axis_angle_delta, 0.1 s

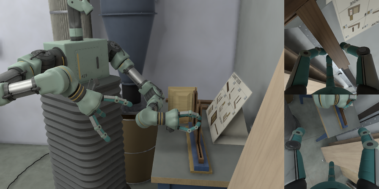R 456 -220 260, 30 63 -71, 94 -30 13, 142, tips 0 -82 147, 71 41 147, -71 41 147. L 629 146 162, 84 55 -3, -55 84 0, 34, tips 0 34 147, 11 -17 142, -13 -17 143. Base. Camera 1016 -778 600, -58 76 -31, 80 60 -2

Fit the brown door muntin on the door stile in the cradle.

right position: 0.0 0.0 0.0; rotation: -1.00 -0.08 -0.03 0.1; middle: 0.0 0.0 0.0
left position: 0.0 0.0 0.0; rotation: 0.64 -0.76 0.07 0.2; gripper: 4.0; thumb: 0.0 0.3 -0.1; index: 0.4 -0.1 0.0; middle: -0.4 -0.2 0.0
base: 0.0 0.0 0.0
